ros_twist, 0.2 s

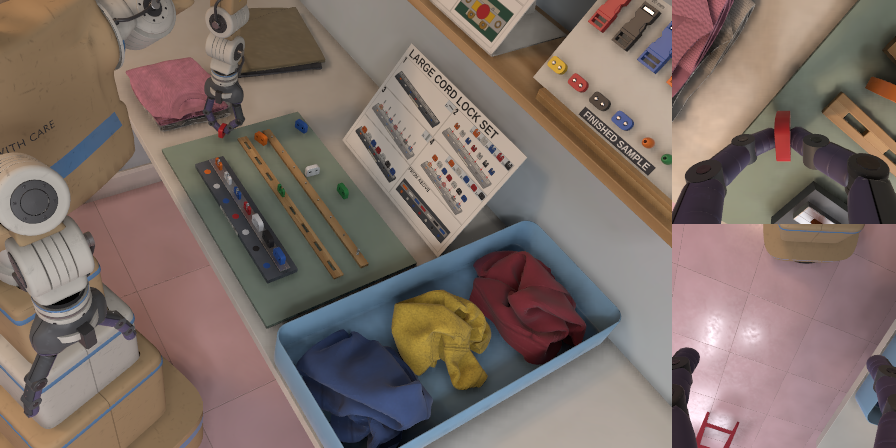R 388 -130 350, 0 0 -100, 0 100 0, 126, tips 0 -74 146, 0 74 147. L -58 565 47, 0 0 -100, 92 40 0, 5, tips 0 10 145, 0 -11 146. Base. Camera 812 -316 1153, -33 57 -75, 77 63 14

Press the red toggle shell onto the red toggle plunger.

right_twist: {linear: {x: -0.001, y: -0.002, z: 0.000}, angular: {x: 0.00, y: 0.00, z: 0.00}}
right_gripper: {position: 0.126}
right_thumb: {thumb_x: 0.000, thumb_y: 0.000, thumb_z: 0.000}
right_index: {index_x: 0.000, index_y: 0.000, index_z: 0.000}
left_twist: {linear: {x: 0.101, y: -0.066, z: 0.121}, angular: {x: 0.00, y: 0.01, z: 0.33}}
left_gripper: {position: 0.000}
left_thumb: {thumb_x: 0.000, thumb_y: 0.000, thumb_z: 0.000}
left_index: {index_x: 0.000, index_y: 0.000, index_z: 0.000}
cmd_vel: {linear: {x: 0.000, y: 0.000}, angular: {z: 0.00}}
